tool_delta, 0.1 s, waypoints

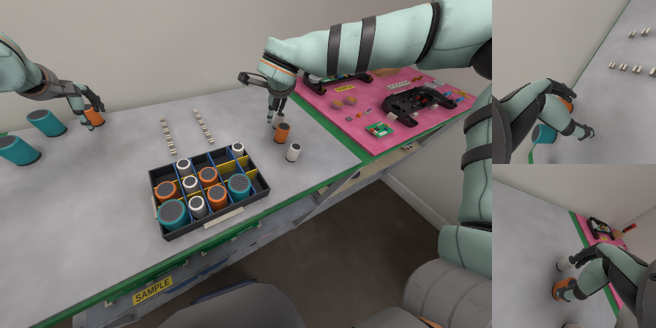R 111 301 428, 0 100 0, 48 0 88, 52, tips 13 7 104, 18 71 106, 3 72 106. L -373 299 358, 0 100 0, 20 0 -98, 62, tips 13 -2 105, 18 -76 105, 3 -77 105. Base. Head -17 38. Camera 413, 6 79 60, 100 -8 0

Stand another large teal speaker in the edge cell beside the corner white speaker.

R500500501500500500501t500500500i500500500m500500500 L499500500500500501501t500500500i500500500m500501500 B500506461 E502499
